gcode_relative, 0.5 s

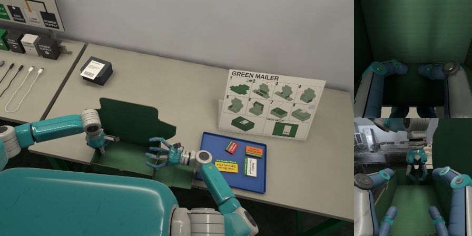R 395 -107 972, 11 99 -1, 68 -8 -73, 80, tips 0 -46 123, 46 0 123, 0 47 123, -47 0 123. L 435 120 886, 1 1 -100, -78 -62 -2, 10, tips 0 20 118, 20 0 119, 0 -4 127, -4 0 127. Base. Camera -133 -191 1983, 57 -1 -82, 7 -100 6

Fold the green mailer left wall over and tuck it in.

T1 G91 G1 X-22.8 Y42.4 Z25.2 A-2.3 B-0.5 C-1.7 S50.1
T1 M100 (thumb) 0.0 10.7 -1.4
T1 M100 (index) -13.0 0.0 -1.9
T1 M100 (middle) 0.0 -14.7 -1.9
T1 M100 (ring) 12.9 0.0 -1.8
T2 G91 G1 X7.1 Y3.2 Z-0.1 A1.3 B0.0 C-2.3 S0.0
T2 M100 (index) -0.6 -1.0 -0.1
T2 M100 (ring) 0.3 0.0 -1.0
